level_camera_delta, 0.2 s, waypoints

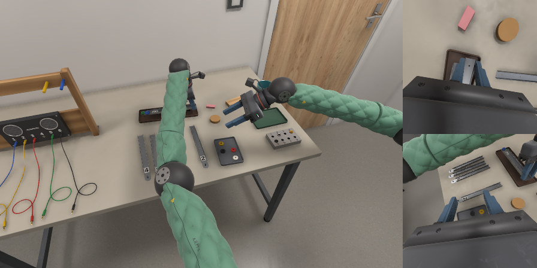R 89 564 618, -83 56 -4, -7 -2 100, 60. L -51 694 856, 23 97 4, 18 -1 -98, 23. Camera 744, -1 72 69, 100 2 0

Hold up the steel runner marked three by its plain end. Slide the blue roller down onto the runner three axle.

R500500500 L499500500500500500477
